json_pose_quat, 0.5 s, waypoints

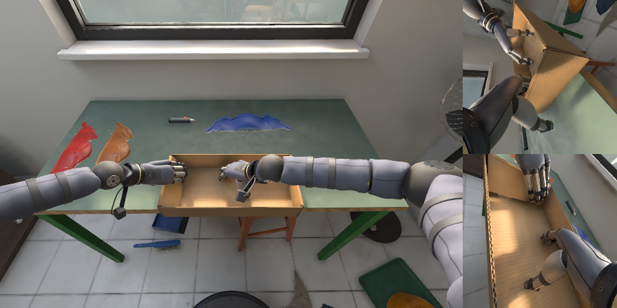R 499 -12 796, 2 2 -100, 65 76 3, 96, tips 16 -9 123, 21 106 124, 4 104 125, -13 107 122, -28 104 102. L 530 213 811, 58 2 -82, -4 100 0, 78, tips 15 0 124, 21 -94 125, 4 -93 126, -13 -94 121, -28 -95 107. Base. Head 0 50. Camera 123 -1 1421, 64 0 -77, 0 -100 0
{"right": {"position": [0.499, -0.012, 0.796], "rotation": [0.008, 0.347, 0.938, 0.012], "gripper": 0.096, "thumb": [0.016, -0.009, 0.123], "index": [0.021, 0.106, 0.124], "middle": [0.004, 0.104, 0.125], "ring": [-0.013, 0.107, 0.122], "little": [-0.028, 0.104, 0.102]}, "left": {"position": [0.530, 0.213, 0.811], "rotation": [0.303, -0.019, 0.953, 0.005], "gripper": 0.078, "thumb": [0.015, 0.000, 0.124], "index": [0.021, -0.094, 0.125], "middle": [0.004, -0.093, 0.126], "ring": [-0.013, -0.094, 0.121], "little": [-0.028, -0.095, 0.107]}, "base": [0.000, 0.000, 0.000], "head": [-0.002, 0.874]}

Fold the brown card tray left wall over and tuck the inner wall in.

{"right": {"position": [0.496, -0.014, 0.781], "rotation": [0.000, 0.346, 0.938, 0.000], "thumb": [0.017, -0.008, 0.123], "index": [0.021, 0.107, 0.124], "middle": [0.005, 0.108, 0.126], "ring": [-0.013, 0.106, 0.121], "little": [-0.028, 0.105, 0.102]}, "left": {"position": [0.532, 0.214, 0.809], "rotation": [0.301, -0.020, 0.953, 0.007], "gripper": 0.042, "thumb": [0.018, -0.031, 0.125], "index": [0.021, -0.089, 0.125], "middle": [0.003, -0.078, 0.126], "ring": [-0.014, -0.095, 0.121], "little": [-0.028, -0.096, 0.107]}}
